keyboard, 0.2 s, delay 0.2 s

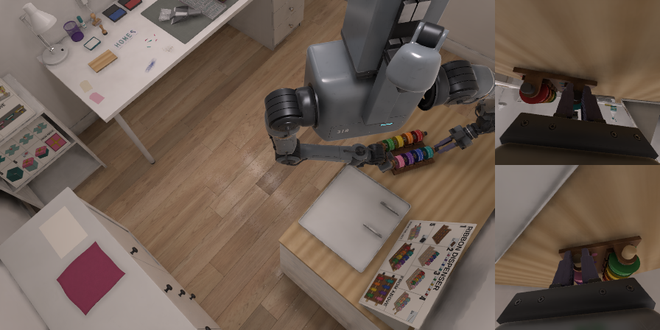R 505 1425 661, 49 86 15, -29 0 96, 18. L 748 1430 734, -76 61 -23, 29 0 -96, 19. Base. Camera 1472, -8 90 43, 100 9 0

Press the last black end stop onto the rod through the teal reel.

R> d1 x18 L> a3 x19
